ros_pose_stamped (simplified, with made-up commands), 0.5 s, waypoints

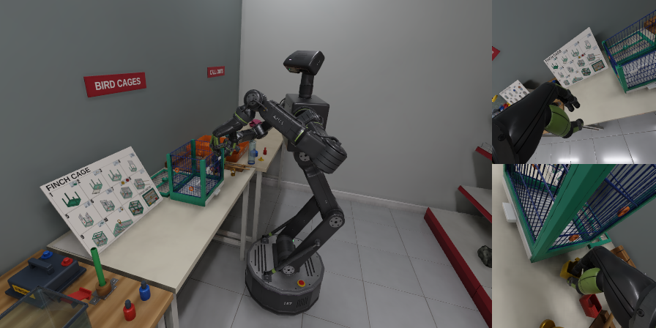R 455 -73 40, -1 -1 -100, 93 37 -1, 0, tips 15 42 124, 17 55 125, 6 45 63, -10 43 56, -22 41 51. L 374 410 355, -1 0 -100, -100 0 1, 23, tips 15 -28 124, 23 -65 126, 6 -66 125, -10 -40 66, -21 -38 59. Base. Camera 285 1256 691, 1 -91 -41, -100 -3 5
right_pose: {position: {x: 0.4548, y: -0.0726, z: 0.0398}, orientation: {x: -0.561, y: -0.827, z: 0.007, w: 0.002}}
right_gripper: {position: 0.0000}
right_thumb: {thumb_x: 0.0150, thumb_y: 0.0416, thumb_z: 0.1241}
right_index: {index_x: 0.0165, index_y: 0.0545, index_z: 0.1254}
right_middle: {middle_x: 0.0065, middle_y: 0.0448, middle_z: 0.0627}
right_ring: {ring_x: -0.0100, ring_y: 0.0432, ring_z: 0.0557}
right_little: {little_x: -0.0217, little_y: 0.0414, little_z: 0.0508}
left_pose: {position: {x: 0.3737, y: 0.4096, z: 0.3547}, orientation: {x: 0.706, y: -0.708, z: -0.005, w: 0.001}}
left_gripper: {position: 0.0226}
left_thumb: {thumb_x: 0.0153, thumb_y: -0.0278, thumb_z: 0.1243}
left_index: {index_x: 0.0235, index_y: -0.0652, index_z: 0.1257}
left_middle: {middle_x: 0.0061, middle_y: -0.0656, middle_z: 0.1251}
left_ring: {ring_x: -0.0099, ring_y: -0.0402, ring_z: 0.0657}
left_little: {little_x: -0.0211, little_y: -0.0385, little_z: 0.0591}
base: {forward: 0.0000, left: 0.0000, turn_left: 0.000}

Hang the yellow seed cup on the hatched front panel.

right_pose: {position: {x: 0.4413, y: -0.0650, z: 0.0400}, orientation: {x: -0.404, y: -0.915, z: 0.004, w: 0.004}}
right_thumb: {thumb_x: 0.0162, thumb_y: 0.0523, thumb_z: 0.1204}
right_index: {index_x: 0.0182, index_y: 0.0437, index_z: 0.1214}
right_middle: {middle_x: 0.0064, middle_y: 0.0450, middle_z: 0.0633}
right_ring: {ring_x: -0.0101, ring_y: 0.0435, ring_z: 0.0555}
right_little: {little_x: -0.0213, little_y: 0.0413, little_z: 0.0509}
left_pose: {position: {x: 0.3742, y: 0.4094, z: 0.3547}, orientation: {x: 0.705, y: -0.709, z: -0.006, w: 0.003}}
left_gripper: {position: 0.0233}
left_thumb: {thumb_x: 0.0154, thumb_y: -0.0279, thumb_z: 0.1243}
left_index: {index_x: 0.0234, index_y: -0.0661, index_z: 0.1258}
left_middle: {middle_x: 0.0060, middle_y: -0.0663, middle_z: 0.1252}
left_ring: {ring_x: -0.0099, ring_y: -0.0402, ring_z: 0.0659}
left_little: {little_x: -0.0209, little_y: -0.0385, little_z: 0.0591}
